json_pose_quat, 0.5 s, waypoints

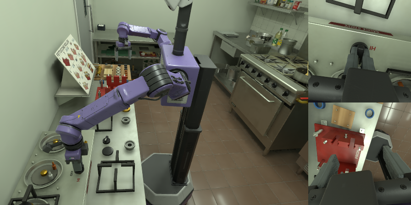R 386 -350 247, 0 0 -100, -87 -50 0, 94. L 477 512 105, 0 -1 -100, -13 99 -1, 12. Base. Camera 244 1020 771, -8 -83 -55, -100 3 9
{"right": {"position": [0.386, -0.350, 0.247], "rotation": [0.002, -0.866, 0.500, 0.000], "gripper": 0.094}, "left": {"position": [0.477, 0.512, 0.105], "rotation": [0.001, 0.063, -0.998, 0.003], "gripper": 0.012}, "base": [0.000, 0.000, 0.000]}

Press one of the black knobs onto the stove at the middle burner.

{"left": {"position": [0.477, 0.511, 0.088], "rotation": [0.002, 0.059, -0.998, -0.001], "gripper": 0.000}}
